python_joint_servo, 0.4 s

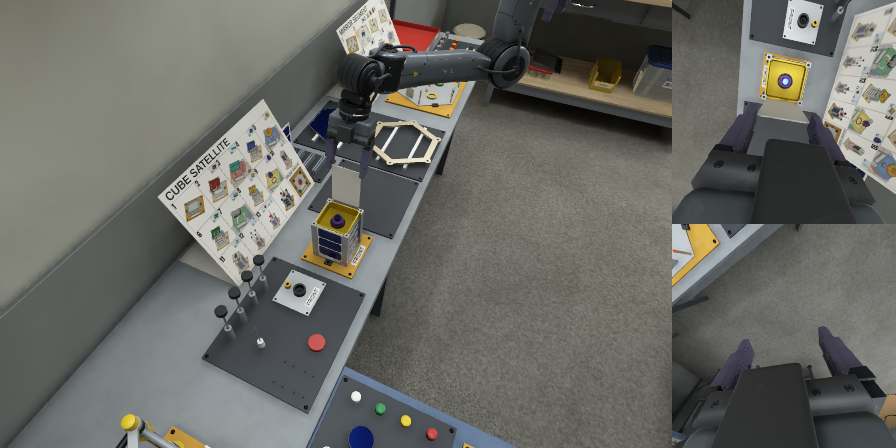R joints -18 102 -44 129 -29 -22 112, 170 -441 278, 0 0 -100, 0 -100 0, 94. L joints -9 5 62 100 28 -92 21, 126 675 258, -8 21 -97, 94 34 0, 73. Torso joints 769. Base. Camera -346 1177 862, 46 -46 -76, -70 -71 0
right.servo_j([-0.307, 1.789, -0.774, 2.249, -0.513, -0.393, 1.957])
right.gripper.move(0.094)
left.servo_j([-0.159, 0.096, 1.085, 1.740, 0.484, -1.602, 0.375])
left.gripper.move(0.073)
torso.move(0.769)
base.move(0.000, 0.000, 0.000)

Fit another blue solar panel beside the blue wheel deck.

left.servo_j([-0.156, 0.091, 1.082, 1.728, 0.484, -1.583, 0.375])
left.gripper.move(0.064)
